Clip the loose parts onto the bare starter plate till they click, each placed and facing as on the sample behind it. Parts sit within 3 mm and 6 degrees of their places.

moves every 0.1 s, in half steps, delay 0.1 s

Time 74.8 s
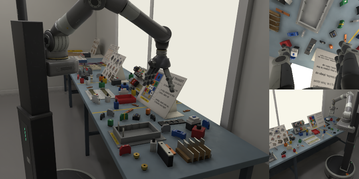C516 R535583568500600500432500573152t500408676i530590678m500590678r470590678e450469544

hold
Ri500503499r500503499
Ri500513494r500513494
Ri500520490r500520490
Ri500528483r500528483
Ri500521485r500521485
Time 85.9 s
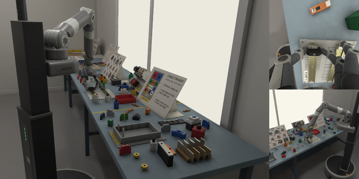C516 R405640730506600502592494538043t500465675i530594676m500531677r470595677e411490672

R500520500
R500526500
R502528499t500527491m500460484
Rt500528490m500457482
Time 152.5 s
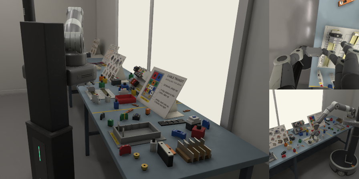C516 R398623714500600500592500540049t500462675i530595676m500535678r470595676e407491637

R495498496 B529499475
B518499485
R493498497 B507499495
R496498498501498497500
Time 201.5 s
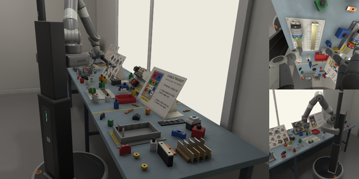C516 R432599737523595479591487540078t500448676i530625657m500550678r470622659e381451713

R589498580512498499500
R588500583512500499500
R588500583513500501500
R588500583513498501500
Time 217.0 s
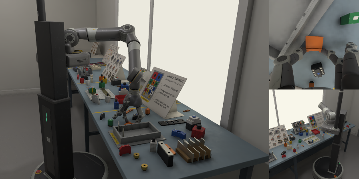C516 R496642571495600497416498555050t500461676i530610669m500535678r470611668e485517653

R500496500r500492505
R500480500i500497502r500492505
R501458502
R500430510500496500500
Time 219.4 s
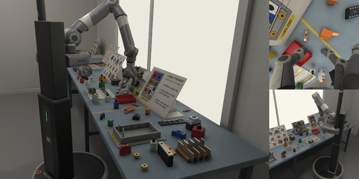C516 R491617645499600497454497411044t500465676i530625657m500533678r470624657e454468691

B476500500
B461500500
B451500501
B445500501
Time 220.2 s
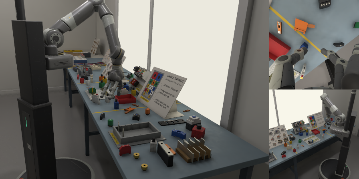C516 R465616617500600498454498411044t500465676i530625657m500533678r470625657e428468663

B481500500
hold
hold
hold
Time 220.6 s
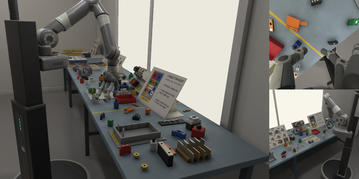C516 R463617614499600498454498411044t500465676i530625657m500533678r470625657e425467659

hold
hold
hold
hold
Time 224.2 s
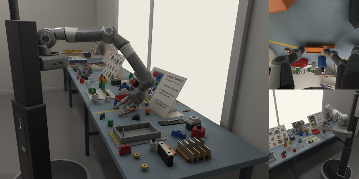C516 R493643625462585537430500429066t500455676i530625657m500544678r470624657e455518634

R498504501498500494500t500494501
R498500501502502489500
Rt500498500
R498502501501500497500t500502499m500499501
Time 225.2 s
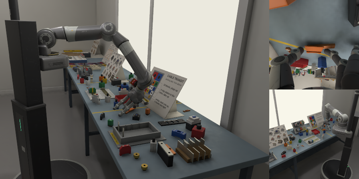C516 R493642626467586538430504429069t500453676i530625657m500545678r470624656e454514635

R501502502503500508500t500512500m500488500
Rt500512500m500488500
Rt500502500m500497500r500500501
Rt500501500i500497503m500495499r500498502
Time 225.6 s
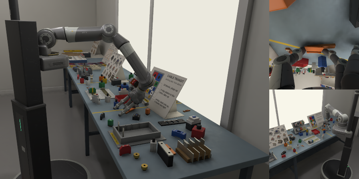C516 R493642626463585538430502429054t500461676i530625657m500538679r470625656e455516634

Rt500501499i500494505r500493506
R500498500499500498500t500504499i500493506m500493498r500492507
R498490501490502492500m500494499r500497503
R499482503480504485500i500495504m500495499
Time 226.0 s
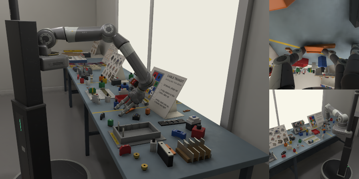C516 R493642626465586537429502429054t500460676i530619662m500537678r470615665e454514636

R501474502468504474500i500498502
R505470497456506464500
R510470493449508457500i500501499
R517476489445508455500
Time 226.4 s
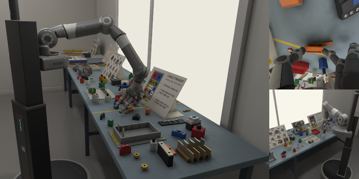C516 R495637625487598514426500432054t500460676i530616665m500537678r470617664e443498659

R521486485443508456500
R525496483442510455500
R523502484445510455500
R517506489454506461500e421590607
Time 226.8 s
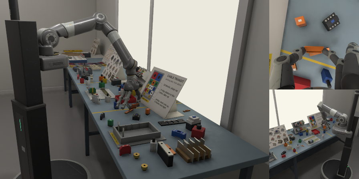C516 R500634620519594473421499438054t500460676i530614666m500537678r470617664e426505686

R513512491461504468500e428600586
R512516492464506472500e424618573
R509520496468506474500
R506522498473504478500e418640546
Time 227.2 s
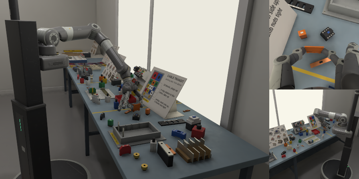C516 R503637618537576448418500442054t500460676i530614666m500537678r470617664e410529702

R504518499483500485500
R501518497
R499514498499500498500
hold
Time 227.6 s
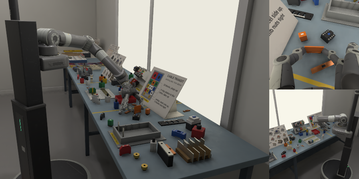C516 R504640617544567440418502443054t500460676i530614666m500537678r470617664e403542705

hold
hold
R500504500t500503500i500504497m500497500
Rt500501500i500502499m500499500
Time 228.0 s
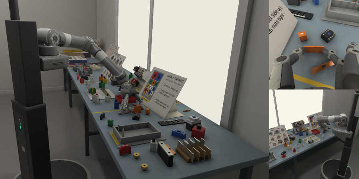C516 R504640617544567440418502443054t500460676i530614666m500537678r470617664e403542705

Rt500499500i500499500m500501500
Rt500498500i500498501m500502500
Rt500496500i500499501m500503500
Rt500495500i500497502m500504500
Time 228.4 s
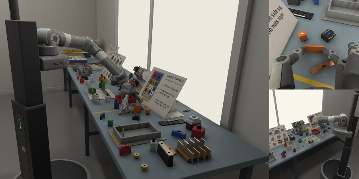C516 R504640618544567440418502443057t500459676i530613666m500539678r470617664e403542705

Rt500490500i500504497m500510500r500503498
Ri500508493
Ri500511492r500504497
Ri500508494r500505495
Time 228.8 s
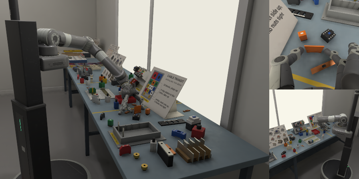C516 R504640618543567440418502443074t500451676i530618663m500548678r470618663e403542705

Ri500505496r500505495
Rr500504496
hold
Ri500501499
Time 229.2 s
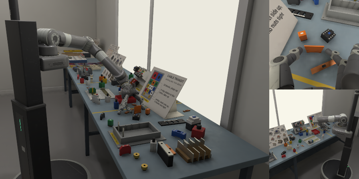C516 R504640618543567440418502443077t500449676i530624658m500549678r470624657e403542705

hold
hold
Ri500502498
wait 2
R501498497506500505500
R502496496515500511500
R504494495524500517500
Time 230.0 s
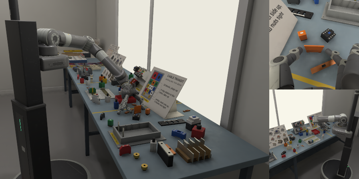C516 R504640617541572443418501443077t500449676i530623659m500549678r470624657e410533702

R503494493529500521500e599368425
R505490494530498523500
R505492494530498523500
R505494494532500522500
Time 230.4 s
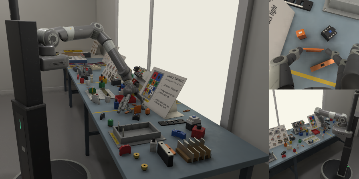C516 R505639616530586459418500442077t500449676i530623659m500549678r470624657e429508684

R505496494532500522500
R505498494530498523500
R505500494530498523500
R504500492529500521500
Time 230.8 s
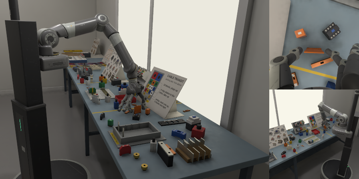C516 R505639616515597480419500442077t500449676i530623659m500549678r470624657e441499665

R504500492528500520500
R504500495523500516500
R501502497515500511500
R499502498
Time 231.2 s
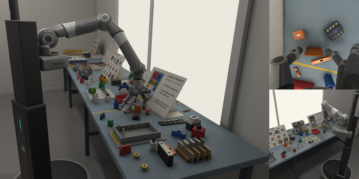C516 R506639615502600498419500442077t500449676i530623659m500549678r470624657e446499652

hold
hold
hold
hold
Rt500509500i500502498m500492500
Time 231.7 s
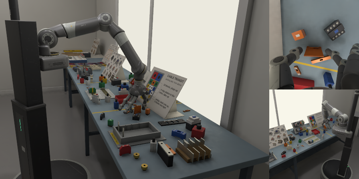C516 R506639615500600499419500442077t500449676i530623659m500549678r470624657e447499651

R498500501t500512500m500488500
Rt500512500m500488500
Rt500512500m500488500
Rt500501500m500498500
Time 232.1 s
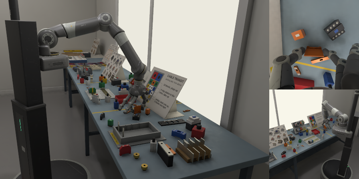C516 R506639615500600499419500442055t500460676i530622660m500538678r470624657e447499652

Rt500513497i500501499m500478494r500497503
Rt500527491i500497502m500458483r500494505
Rt500538486i500494505m500445473r500492506
Rt500537486i500493506m500447474r500492506
Rt500538485i500494504m500445473r500492506
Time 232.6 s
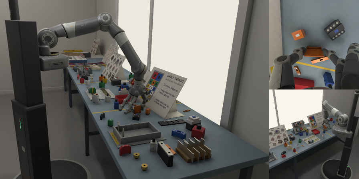C516 R506639615500600499419500442051t500462675i530615665m500536677r470617663e447499652

Ri500495503r500492505
Ri500495503r500492505
Rt500537486i500493504r500492505
R500490500i500492504r500492505
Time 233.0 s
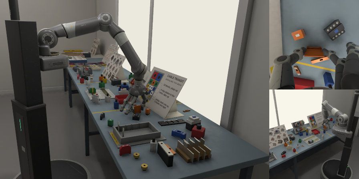C516 R506639615500600499419500442050t500462675i530607670m500536677r470607670e447499652

R500470500i500493504r500492504
R496444505501496502500i500494503r500492504
R491420511501490502500i500494503r500493504
R473414528500478500500
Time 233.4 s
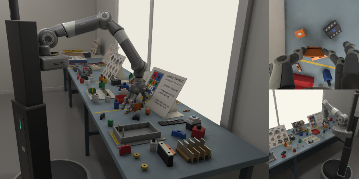C516 R505630615500600500420500440050t500462675i530599674m500536677r470598674e443491653

R448426552500462500500
R430450572500448500500i500497501
R423476582501440502500
R421494583499434503500
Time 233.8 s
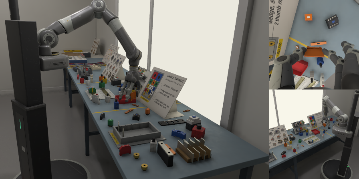C516 R493616628501600500444501417050t500462675i530595676m500536677r470595676e431473657

R421500583498430501500
R422498580500428500500
R425498578501428502500
R430500575501428502500
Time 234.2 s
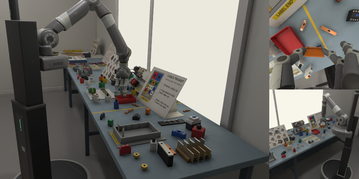C516 R476616646501600500495500400050t500462675i530594677m500536677r470595677e421463660

R431500573501428502500
R430498572501428502500
R430498572501428502500
R432500571500428500500
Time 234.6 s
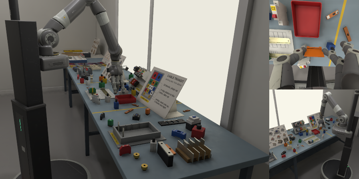C516 R460616662501600501550500413050t500462675i530594677m500536677r470595677e414458661

R430500572500428500500
R429500573501428502500
R428498576501428502500
R427498577500428500500
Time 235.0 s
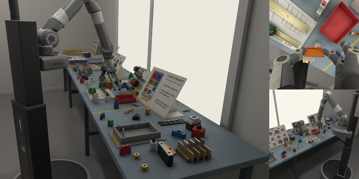C516 R444616679500600501589500454050t500462675i530594677m500536677r470595677e407455665

R423500582500430500500
R419500584501434502500
R418500585503436501500
R422502580502446499500
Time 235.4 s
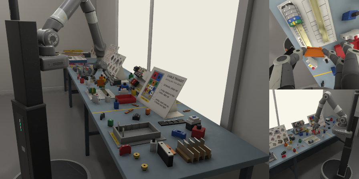C516 R427615697500600501600500506050t500462675i530594677m500536677r470595677e397455673

R430504575500458500500
R449514557501470502500
R474526530501484502500
R492524510
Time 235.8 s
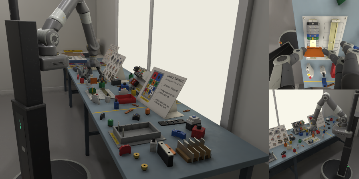C516 R413618711500600501593500536050t500462675i530594677m500536677r470595677e392458680

R497512502
R498502501502500499500
hold
R502500499500500500500
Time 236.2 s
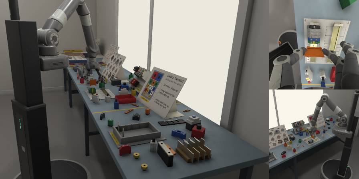C516 R413620712500600502593499537050t500462675i530594677m500536677r470595677e392459681

hold
hold
hold
R500514500
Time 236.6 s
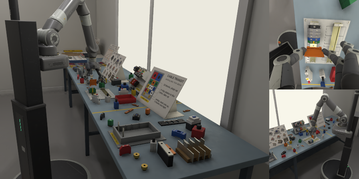C516 R413620712500600502593499537050t500462675i530594677m500536677r470595677e392459681

R499530498
R499544498499498498500
R500550500
R498544501
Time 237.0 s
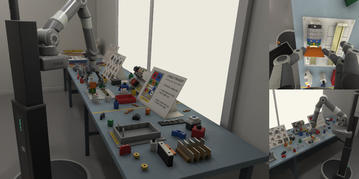C516 R412631712500600501593499537050t500462675i530594677m500536677r470595677e395466687

R499530498
R499514498
hold
hold
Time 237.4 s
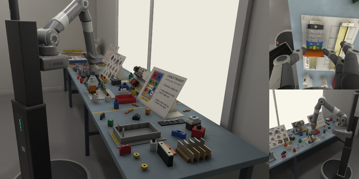C516 R412634712500600501593499537050t500462675i530594677m500536677r470595677e396469689

hold
hold
R501508502500502500500
R499514503
R498514504
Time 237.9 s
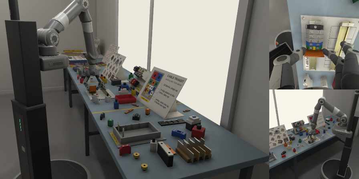C516 R412635712501600501593499537050t500462675i530594677m500536677r470595677e397471690

R498512501
R499512498
R500512500
R501514502
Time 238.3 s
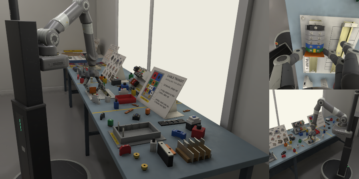C516 R412637712500600501593499537050t500462675i530594677m500536677r470595677e397473691

R501520502
R501524502
R501526502
hold
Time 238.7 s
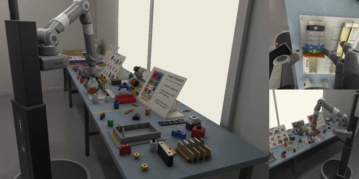C516 R412638713501600502593499537050t500462675i530594677m500536677r470595677e398474691

hold
hold
R500514500
R500506500
R500500500
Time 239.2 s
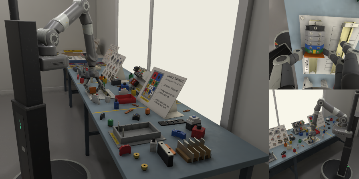C516 R412638713501600502593499537050t500462675i530594677m500535677r470595677e397473691

R500494500501500502500
R498494501
hold
hold
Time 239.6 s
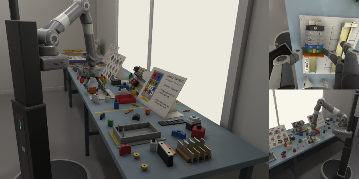C516 R412638713500600502593499537050t500462675i530594677m500535677r470595677e398473690

R498498501t500520495m500470491
R500500500t500499500m500499500
Rt500499500m500501500
Rt500498500m500502500
Rt500497500m500502500
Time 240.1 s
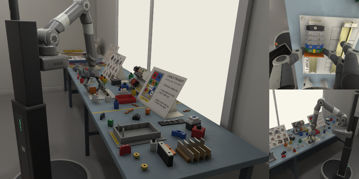C516 R412638713500600502593499537056t500459675i530594677m500538677r470595677e398473690

Rt500493500i500509496m500507500r500509496
Rt500492500i500517491m500508500r500517491
Rt500495500i500520488r500517490
Ri500516489m500503501r500513491
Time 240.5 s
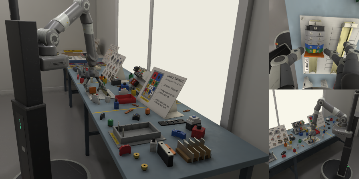C516 R412638713500600502593499537069t500453675i530609669m500545677r470609669e398473690

Ri500514490r500511492
R500496500t500496501i500510492m500503501r500511491
R500480500i500506495r500508493
R502458499500502500500i500502498m500502500r500504496
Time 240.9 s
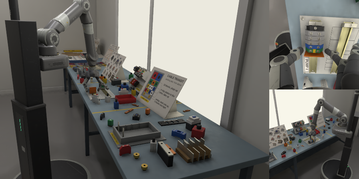C516 R412636713500600502593499537075t500450676i530621660m500548679r470621661e398471689

R507430488500512500500i500505496r500505496
R515414473500526500500r500503497
R530426445498548501500i500503497r500504496
R545448424498566501500r500502498
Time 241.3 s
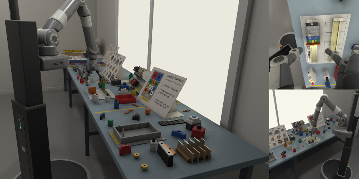C516 R416620706501600502599499516077t500449676i530625657m500549678r470623658e393458679

R550474417498574501500
R547494420498576501500
R543500425498576501500
R542500430497574499500
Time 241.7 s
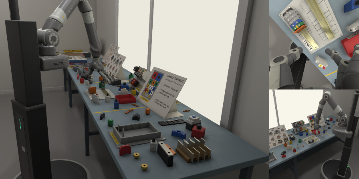C516 R427616687501600501588500452077t500449676i530625657m500549678r470625657e397454671

R542500430497574499500e526498478
R540500431500574500500e529498475
R540500431500574500500e524500479
R540500431500574500500e522504483
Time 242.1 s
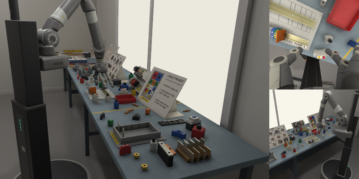C516 R435616673501600500553500415077t500449676i530625657m500549678r470625657e403454666

R540500431500574500500e523504484
R542500427498574501500e526506485
R546500422498574501500
R547500420499572498500
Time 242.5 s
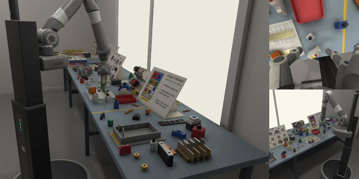C516 R446616654500600500490500401077t500449676i530625657m500549678r470625657e409455662

R547500417499566498500
R547500420500558500500
R538500438500540500500
R525500459500522500500
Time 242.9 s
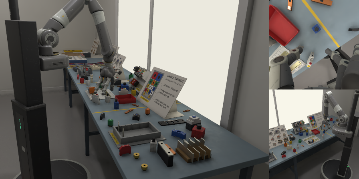C516 R455616640500600500455500411077t500449676i530625657m500549678r470625657e416458657

R511500480499510498500
hold
hold
hold
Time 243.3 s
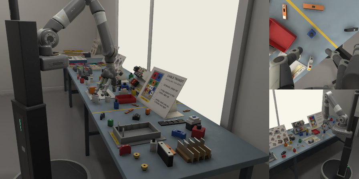C516 R456616637501600500451500413077t500449676i530625657m500549678r470625657e417458657

B500500501
B500500505
B500500512
B500500518
